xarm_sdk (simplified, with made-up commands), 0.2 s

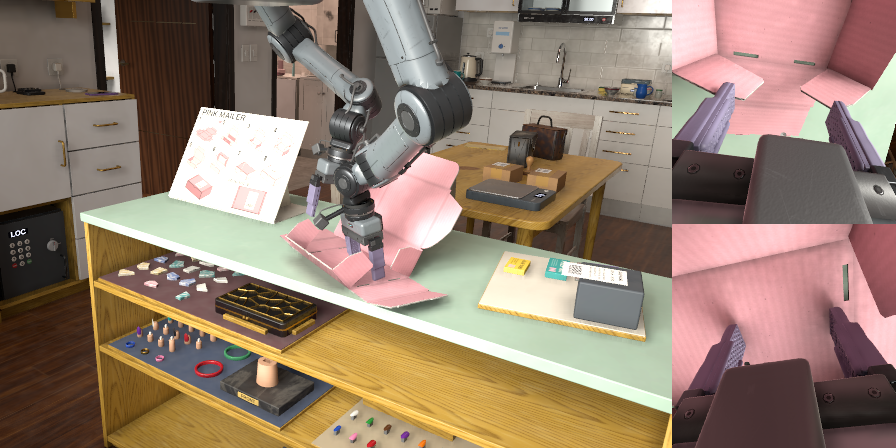R 255 -31 17, 20 0 -98, 0 -100 0, 86. L 250 138 97, -16 5 -99, -99 -1 16, 92. Base. Camera -425 -1088 509, 47 83 -30, 88 -48 4
right.set_servo_cartesian([255.2, -30.6, 17.2, -180.0, -11.7, -0.2])
right.set_gripper_position(774)
left.set_servo_cartesian([250.3, 138.1, 97.2, 171.0, 3.1, -89.9])
left.set_gripper_position(836)
base.move(0.0, 0.0, 0.0)

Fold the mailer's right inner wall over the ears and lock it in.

right.set_servo_cartesian([254.7, -31.6, 9.6, -179.6, -12.0, -0.2])
right.set_gripper_position(773)
left.set_servo_cartesian([233.6, 138.6, 84.0, 172.0, 3.0, -90.1])
left.set_gripper_position(850)
base.move(0.1, 0.0, 0.0)
